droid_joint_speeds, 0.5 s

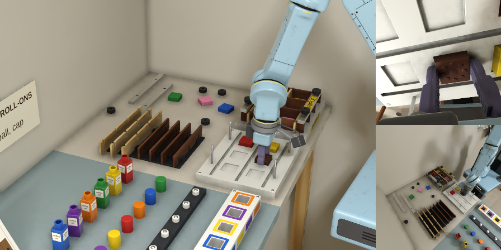R joints -21 28 1 135 -8 18 13, 399 133 35, 3 0 -100, 14 -99 0, 35. Torso joints 455. Camera -123 1366 855, 45 -75 -48, -86 -52 1

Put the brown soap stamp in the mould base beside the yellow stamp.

[0.01, 0.00, 0.01, 0.01, 0.01, -0.04, 0.00, 0.38, 0.000]
